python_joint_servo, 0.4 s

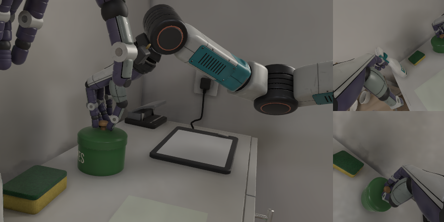R joints 72 23 -52 84 36 -86 43, 685 -94 96, 0 0 -100, 100 0 0, 13, tips 15 31 122, 21 60 122, 3 57 124, -12 53 120, -27 55 107. L joints 87 48 -53 108 61 -98 48, 577 199 245, 0 0 -100, -100 0 0, 93, tips 15 10 122, 21 -103 119, 4 -105 123, -13 -106 119, -28 -102 98. Torso joints 306. Camera 409 442 280, 26 -94 -24, -95 -29 11
right.servo_j([1.256, 0.409, -0.913, 1.469, 0.629, -1.497, 0.752])
right.gripper.move(0.013)
right.move_thumb(0.015, 0.031, 0.122)
right.move_index(0.021, 0.060, 0.122)
right.move_middle(0.003, 0.057, 0.124)
right.move_ring(-0.012, 0.053, 0.120)
right.move_little(-0.027, 0.055, 0.107)
left.servo_j([1.519, 0.829, -0.925, 1.886, 1.072, -1.706, 0.845])
left.gripper.move(0.093)
left.move_thumb(0.015, 0.010, 0.122)
left.move_index(0.021, -0.103, 0.119)
left.move_middle(0.004, -0.105, 0.123)
left.move_ring(-0.013, -0.106, 0.119)
left.move_little(-0.028, -0.102, 0.098)
torso.move(0.306)

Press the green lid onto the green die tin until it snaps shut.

right.servo_j([1.231, 0.410, -0.919, 1.462, 0.614, -1.471, 0.754])
right.gripper.move(0.000)
right.move_thumb(0.016, 0.046, 0.117)
right.move_index(0.020, 0.052, 0.120)
right.move_middle(0.005, 0.051, 0.121)
right.move_little(-0.027, 0.055, 0.108)
left.servo_j([1.519, 0.828, -0.926, 1.883, 1.071, -1.705, 0.844])
